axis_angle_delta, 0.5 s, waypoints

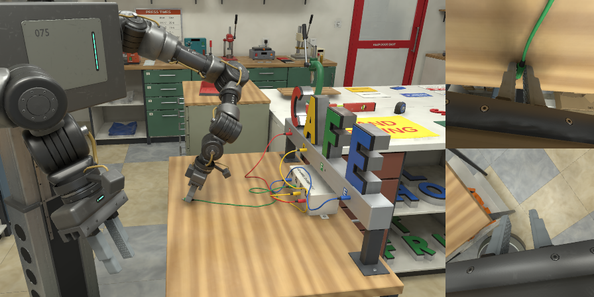R 558 -258 253, 39 10 -91, 26 -97 0, 28. L 274 280 15, -35 -18 -92, 45 -89 0, 12. Base. Camera 950 -560 637, -50 78 -38, 84 54 0

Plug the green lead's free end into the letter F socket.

right position: 0.0 0.0 0.0
left position: 1.5 0.5 2.4; rotation: 0.00 0.00 1.00 3.5; gripper: 0.0
base: 0.0 0.0 0.0
